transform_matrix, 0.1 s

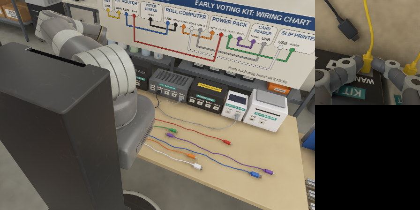R 636 421 54, 10 0 -99, -18 98 -2, 9, tips 0 -18 176, 30 94 176, 0 15 177, -30 94 177. Base. Camera -259 -246 775, 71 25 -66, 38 -92 6
matrix: -0.979 -0.178 0.101 0.636 -0.178 0.984 0.000 0.421 -0.100 -0.018 -0.995 0.054; gripper: 0.009; thumb: 0.000 -0.018 0.176; index: 0.030 0.094 0.176; middle: 0.000 0.015 0.177; ring: -0.030 0.094 0.177
base: 0.000 0.000 0.000

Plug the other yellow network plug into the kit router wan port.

matrix: -0.982 -0.164 0.098 0.638 -0.165 0.986 -0.003 0.422 -0.097 -0.019 -0.995 0.054; gripper: 0.000; thumb: 0.000 -0.015 0.174; index: 0.030 0.111 0.167; middle: 0.000 0.009 0.174; ring: -0.030 0.115 0.166
